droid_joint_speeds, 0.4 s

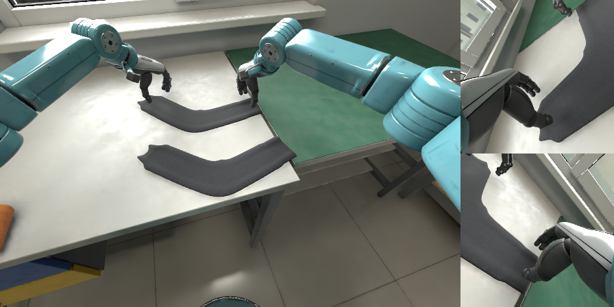R joints 102 13 -86 59 68 -57 27, 729 -53 828, 1 -2 -100, 92 39 0, 58, tips 15 10 124, 21 83 125, 4 83 125. L joints 94 31 -68 59 71 -60 -10, 747 234 829, 7 12 -99, -84 54 0, 58, tips 15 -10 124, 21 -83 125, 4 -83 125. Torso joints 149. Base. Head 0 52. Camera 217 0 1193, 62 0 -79, 0 -100 0

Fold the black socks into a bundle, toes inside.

[-0.06, -0.04, 0.00, -0.08, -0.01, 0.06, -0.07, 0.56, 0.000, 0.016, 0.000, 0.000, -0.021, 0.000, 0.000, -0.020, 0.000, -0.07, 0.03, -0.01, 0.05, -0.06, 0.06, 0.08, 0.56, 0.000, -0.020, 0.000, 0.000, 0.021, 0.000, 0.000, 0.021, 0.000, 0.000, 0.000, 0.000, 0.000, 0.00, 0.00]
